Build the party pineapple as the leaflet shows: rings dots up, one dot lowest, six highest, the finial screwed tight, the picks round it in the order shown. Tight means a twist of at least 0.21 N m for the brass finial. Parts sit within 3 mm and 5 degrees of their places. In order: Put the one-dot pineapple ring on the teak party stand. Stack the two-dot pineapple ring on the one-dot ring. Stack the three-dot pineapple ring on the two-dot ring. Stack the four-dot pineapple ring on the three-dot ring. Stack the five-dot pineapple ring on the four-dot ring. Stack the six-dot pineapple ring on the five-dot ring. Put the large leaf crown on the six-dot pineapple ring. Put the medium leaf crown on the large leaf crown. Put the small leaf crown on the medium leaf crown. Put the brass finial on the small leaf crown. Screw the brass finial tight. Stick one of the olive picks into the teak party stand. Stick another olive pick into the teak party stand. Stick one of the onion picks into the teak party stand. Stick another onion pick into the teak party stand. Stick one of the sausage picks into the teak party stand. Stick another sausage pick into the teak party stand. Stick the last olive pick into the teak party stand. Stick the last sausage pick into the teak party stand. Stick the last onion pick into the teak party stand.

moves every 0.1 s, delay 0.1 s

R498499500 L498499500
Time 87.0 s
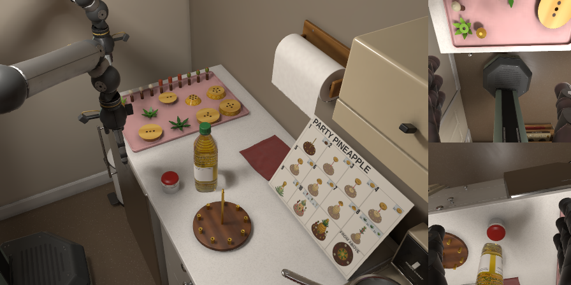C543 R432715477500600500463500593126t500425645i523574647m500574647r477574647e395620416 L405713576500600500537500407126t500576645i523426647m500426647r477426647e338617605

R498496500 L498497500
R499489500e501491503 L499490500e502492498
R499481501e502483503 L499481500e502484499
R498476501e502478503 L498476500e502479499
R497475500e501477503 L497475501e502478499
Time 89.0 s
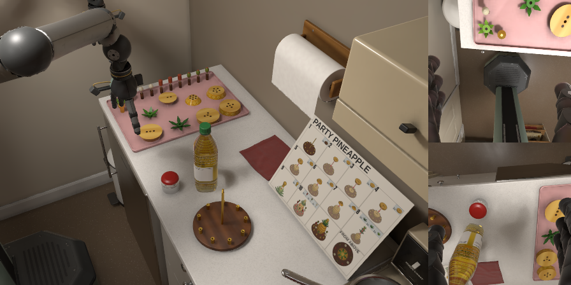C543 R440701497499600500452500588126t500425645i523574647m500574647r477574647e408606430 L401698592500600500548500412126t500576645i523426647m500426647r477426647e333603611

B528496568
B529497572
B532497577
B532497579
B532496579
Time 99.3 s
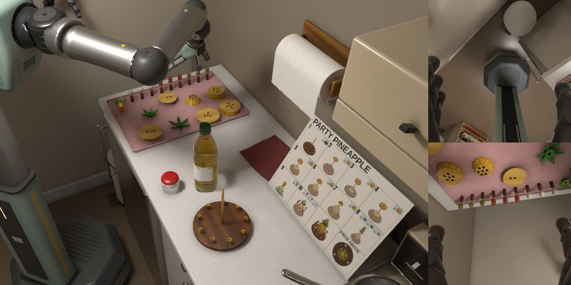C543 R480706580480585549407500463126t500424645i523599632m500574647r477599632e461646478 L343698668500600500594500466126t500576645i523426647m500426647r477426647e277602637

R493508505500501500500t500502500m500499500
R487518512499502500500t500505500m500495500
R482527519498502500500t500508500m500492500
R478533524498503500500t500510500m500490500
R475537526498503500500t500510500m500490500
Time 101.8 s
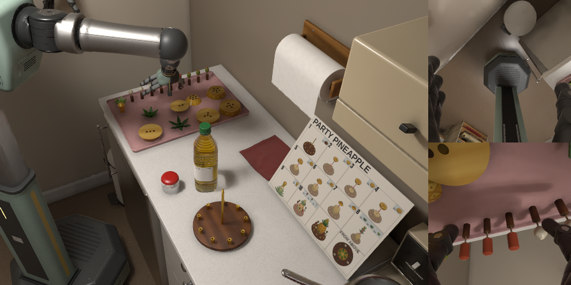C543 R454758610486588545402495479097t500442645i523602629m500557647r477602629e472651514 L343698668500600500594500466126t500576645i523426647m500426647r477426647e277602636

R515487480500530500500
R516490479500531500500
R515497481500529500500
R510508488500519500500
R504515495500507499500
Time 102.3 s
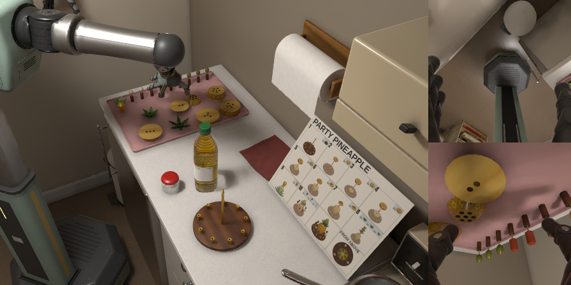C543 R463754600510588546405495531097t500442645i523602629m500557647r477602629e470649503 L342698668500600500594500466126t500576645i523426647m500426647r477426647e277602636

R500511498500502499500
R499503499
hold
hold
R501504495
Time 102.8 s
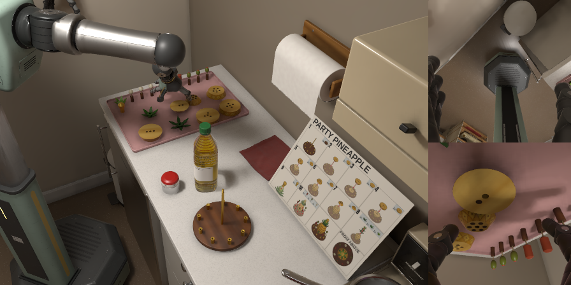C543 R465758599514588545407496537097t500442645i523602629m500557647r477602629e471650504 L343698668500600500594500466126t500576645i523426647m500426647r477426647e277602637

R504511491
R505518490
R504521491
R501519495
R499513499
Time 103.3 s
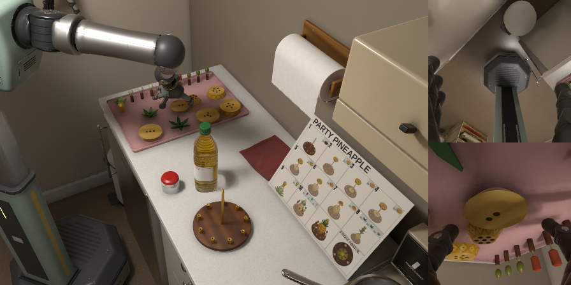C543 R467765595514588545407496537097t500442645i523602629m500557647r477602629e471652505 L343698668500600500594500466126t500576645i523426647m500426647r477426647e277602637

hold
R499501499
hold
hold
Rt500503500m500498500
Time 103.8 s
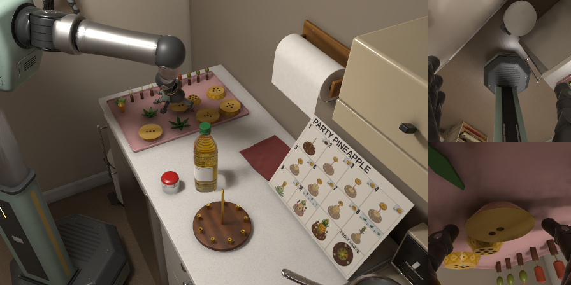C543 R467769595514588545407496537097t500442645i523602629m500557647r477602629e471653507 L342698668500600500594500466126t500576645i523426647m500426647r477426647e277602637

Rt500506500m500495500
Rt500509500m500491500
Rt500510500m500489500
Rt500508500m500489500
Rt500506500m500489500
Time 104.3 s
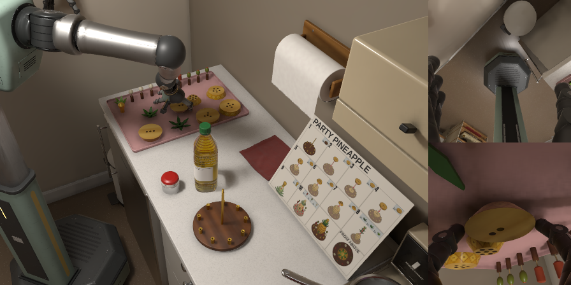C543 R467769595514588545407496537078t500451645i523602629m500547646r477602629e471653507 L343698668500600500594500466126t500576645i523426647m500426647r477426647e277602636

Rt500505500m500488500
Rt500497500i500499501m500497500r500499501
Rt500499501i500495504m500495500r500495504
Ri500494505r500494505
Rt500506500i500494505m500492499r500494505
Ri500494505r500494505
